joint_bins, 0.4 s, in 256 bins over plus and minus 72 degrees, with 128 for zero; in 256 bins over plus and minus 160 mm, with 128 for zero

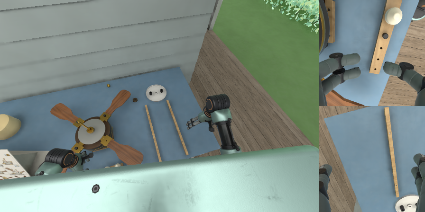R joints -9 10 119 10 -109 -85, 358 -270 247, 0 0 -100, 0 100 0, 126, tips 0 -75 146, 12 74 147, -12 74 147. L joints -36 39 111 32 -73 32, 221 390 139, -4 2 -100, -95 -32 3, 32, tips 0 25 129, 12 -24 131, -12 -24 131. Torso joints 932. Base. Camera 118 -6 917, 50 -5 -87, -10 -99 0

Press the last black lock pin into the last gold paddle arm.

128 128 128 128 128 128 255 128 128 128 128 128 128 128 128 128 127 107 114 113 143 125 65 128 128 128 128 128 128 128 128 128 128 128 128 128
